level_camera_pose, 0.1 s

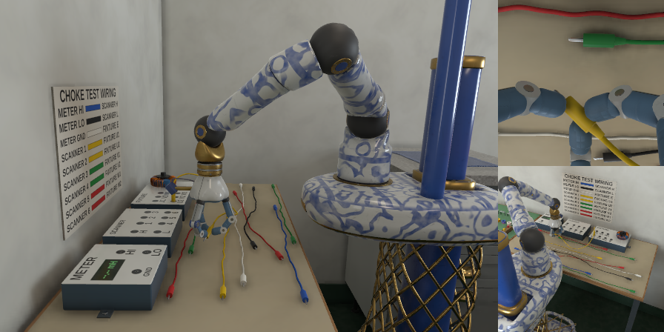R -86 359 859, 0 100 -5, 45 5 89, 15, tips 0 -21 131, 11 6 131, -12 6 131. Base. Camera 1210, 1 21 98, 100 -3 0
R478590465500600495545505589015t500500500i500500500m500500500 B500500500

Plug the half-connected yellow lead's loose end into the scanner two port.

R477592460497600494544506590000t500506496i491498496m509497496
